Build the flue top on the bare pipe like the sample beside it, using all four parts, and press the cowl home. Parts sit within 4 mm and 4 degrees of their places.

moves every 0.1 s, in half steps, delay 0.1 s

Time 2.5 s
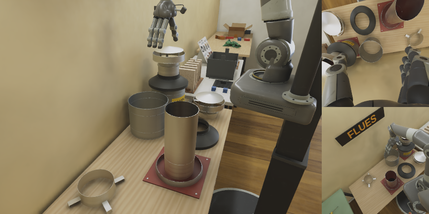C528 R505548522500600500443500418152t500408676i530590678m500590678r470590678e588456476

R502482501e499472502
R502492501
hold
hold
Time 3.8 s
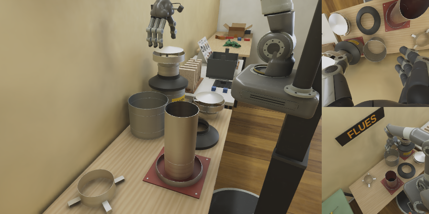C528 R502549522506599509443511419128t500422676i530573678m500573678r470573678e585451476

R447582505503500500500t500507500i500488500m500488500r500488500
R445586504t500508500i500488500m500488500r500488500
R445588504504500498500t500508499i500488500m500488500r500488500
R443590503509500495500t500509499i500488500m500488500r500488500
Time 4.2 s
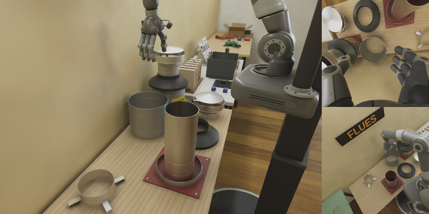C528 R491567523508599511443514419106t500430676i530559678m500559678r470559678e571457483

R443594503515500491500t500510499i500488500m500488500r500488500
R443594503519500490500t500510500i500488500m500488500r500488500
R448592504521502487500t500511500i500488500m500488500r500488500
R449594505524502486500t500511500i500488500m500488500r500488500
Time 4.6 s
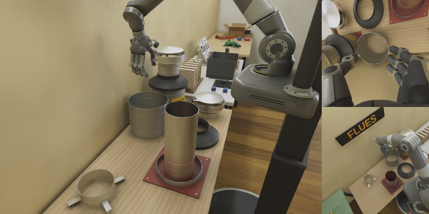C528 R479588524517596522444527422082t500440676i530545678m500545678r470545678e552469486

R449596505520500488500t500511500i500488500m500488500r500488500
R451596503516500490500t500512500i500488500m500488500r500488500
R455598504512500495500t500512500i500488500m500488500r500488500
R461598504507500498500t500512500i500495500m500495500r500495500
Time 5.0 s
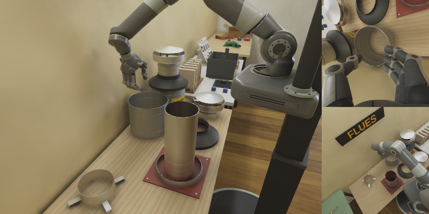C528 R468609525526590534447543427055t500452676i530531678m500531678r470531678e532489483

R465590505504498501500t500512500i500495500m500495500r500495500
R469582506502498501500t500512500i500497500m500497500r500497500
R477564502t500512500
R486544501502500501500t500502500
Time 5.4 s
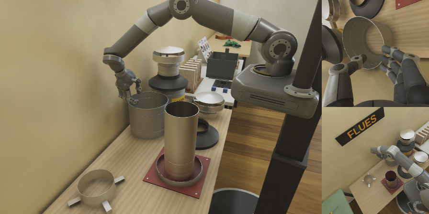C528 R461628526528589536447545428036t500465676i530525678m500525678r470525678e521509483

R494520501t500512497i500493498m500493498r500493498
Rt500505500i500499500m500499500r500499500
Rt500504500i500501500m500501500r500501500
Rt500505499i500499500m500499500r500499500
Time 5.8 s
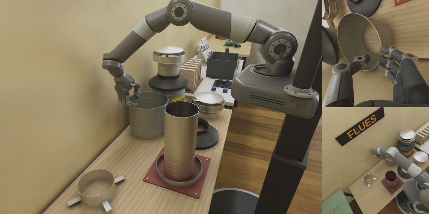C528 R459633526527589537447546429024t500474675i530521677m500521677r470521677e519514482

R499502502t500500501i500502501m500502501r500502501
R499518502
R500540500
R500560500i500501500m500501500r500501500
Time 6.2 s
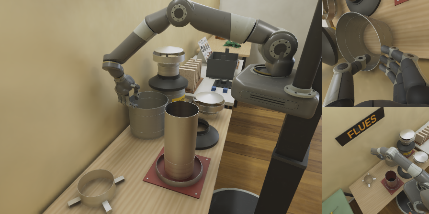C528 R459635527527589537447546429025t500474676i530523678m500523678r470523678e519515483

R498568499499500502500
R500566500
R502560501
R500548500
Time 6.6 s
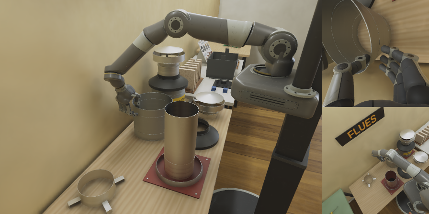C528 R459650527527589536447545428026t500474676i530523678m500523678r470523678e517526483

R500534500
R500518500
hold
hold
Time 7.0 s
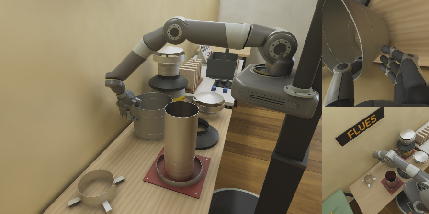C528 R459656527527589536447545428026t500474676i530523678m500523678r470523678e516533484

hold
R509500495
R520500491
R525498489
R520498491
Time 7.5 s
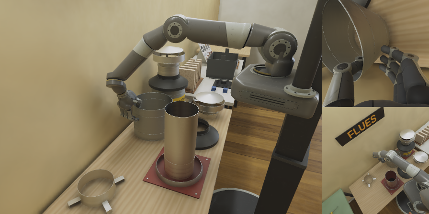C528 R461656526526589536447545428026t500474676i530523678m500523678r470523678e516530483

R511500493
R504500498
hold
hold
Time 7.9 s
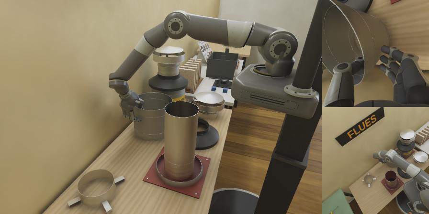C528 R464656524526589536447545428026t500474676i530523678m500523678r470523678e516527483

Rt500505500i500495500m500495500r500495500
hold
Rt500506500i500495500m500495500r500495500
Rt500506500i500494500m500494500r500494500
Rt500505500i500495500m500495500r500495500
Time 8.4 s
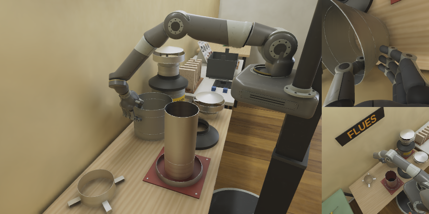C528 R464656524527589536447545428018t500478676i530519678m500519678r470519678e516527483

Rt500505500i500494500m500494500r500494500
Rt500505500i500494500m500494500r500494500
Rt500505500i500494500m500494500r500494500
Rt500505500i500494500m500494500r500494500
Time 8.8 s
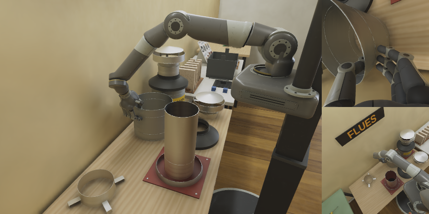C528 R464656524527589536447545428008t500483676i530514678m500514678r470514678e516527483

Rt500506497i500497498m500496498r500497498
Rt500519490i500491495m500489494r500491495
Rt500531482i500484492m500482491r500486493
Rt500532480i500482491m500480490r500486493
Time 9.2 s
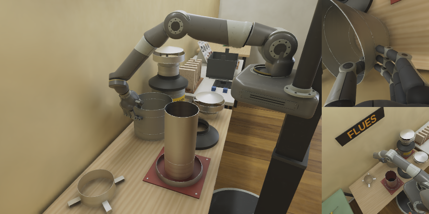C528 R464656524526589536447545428002t500486676i530510678m500512679r470508677e516527483

Rm500480491
hold
hold
R498480499
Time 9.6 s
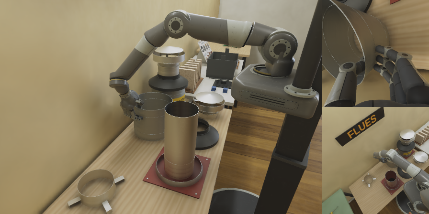C528 R464656524526590535446543428000t500488675i530509677m500511678r470505676e517526484

R498460499
R502432501
R504410501504504495500
R503396503504508495500
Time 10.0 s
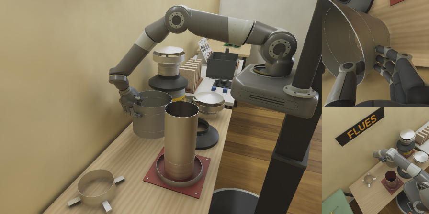C528 R464649524525591534446542427000t500488675i530510677m500511678r470506676e518520484

R504392501505512494500
R504388501507512495500
R507386498507512495500
R508386494505514494500
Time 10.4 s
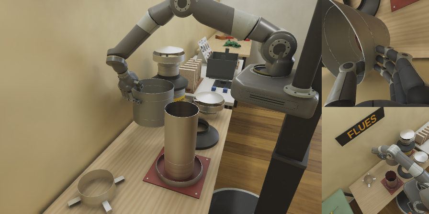C528 R464626524527591532441542431000t500488675i530510677m500511678r470506676e523505483

R509390489505518494500
R508392484505520494500
R511390478505524494500
R513392469505526494500
